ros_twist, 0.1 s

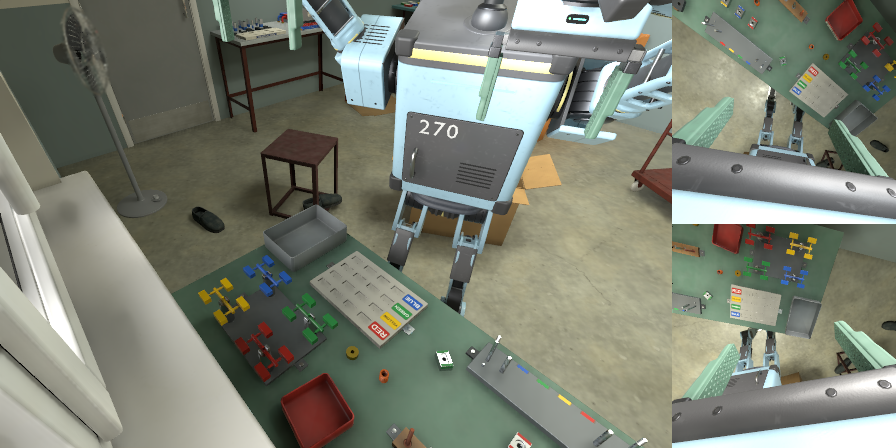R 436 -305 1382, 0 0 -100, 0 -100 0, 110. L 474 96 1338, -1 0 -100, 0 -100 0, 110. Base. Camera 942 38 1509, -71 -30 -64, -40 92 1

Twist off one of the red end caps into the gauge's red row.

right_twist: {linear: {x: 0.000, y: 0.000, z: 0.000}, angular: {x: 0.00, y: 0.00, z: 0.00}}
right_gripper: {position: 0.110}
left_twist: {linear: {x: 0.000, y: 0.000, z: 0.000}, angular: {x: 0.00, y: 0.00, z: 0.00}}
left_gripper: {position: 0.110}
cmd_vel: {linear: {x: 0.055, y: -0.096}, angular: {z: 0.26}}
